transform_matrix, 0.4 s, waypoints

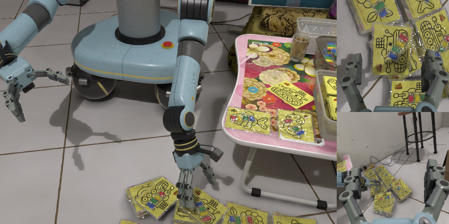R 612 -27 392, 51 86 -7, 82 -51 -24, 104. L 557 340 74, 34 36 -87, 88 -46 15, 100. Camera 1100 376 832, -74 -18 -65, -23 97 0
right matrix: 0.239 0.825 0.513 0.612 -0.063 -0.514 0.856 -0.027 0.969 -0.237 -0.071 0.392; gripper: 0.104
left matrix: 0.347 0.876 0.336 0.557 0.810 -0.460 0.362 0.340 0.472 0.147 -0.869 0.074; gripper: 0.100

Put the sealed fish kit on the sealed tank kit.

right matrix: 0.239 0.824 0.513 0.612 -0.063 -0.514 0.855 -0.027 0.969 -0.237 -0.071 0.392
left matrix: 0.111 0.991 0.069 0.500 0.898 -0.130 0.421 0.328 0.427 0.015 -0.904 0.226; gripper: 0.104
